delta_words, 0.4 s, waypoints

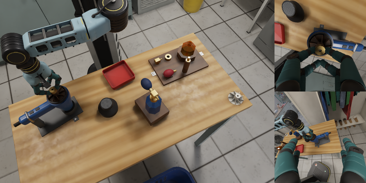R -606 413 459, 52 60 -61, -86 34 -39, 112, tips 19 -66 131, 19 66 131, -19 66 131, -19 -66 131. L -361 630 355, 0 100 0, -73 0 -68, 18, tips 18 17 130, 19 -18 131, -19 -5 126, -19 6 127. Base. Camera 824, -3 89 46, 100 4 0

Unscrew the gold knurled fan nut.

R right 0 tipaway 0 L left 5 near 18 ccw 61 close 15t500480491i500530484m500517490r500482489 B500500500
